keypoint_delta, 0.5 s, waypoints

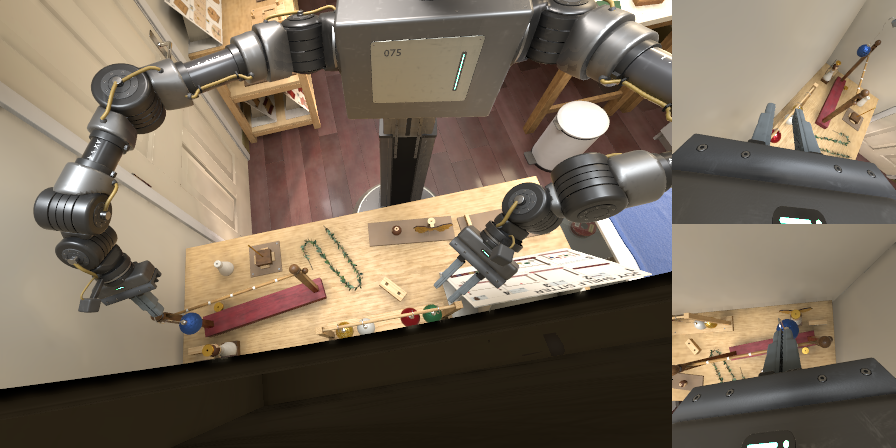R -507 677 90, 15 87 -47, -95 1 -30, 1. L 129 644 114, -63 58 -52, -64 0 77, 26. Base. Camera 1104, -13 92 38, 99 14 0

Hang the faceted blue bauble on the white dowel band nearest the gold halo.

R487602502496500497504499500 L500500500 B500500500
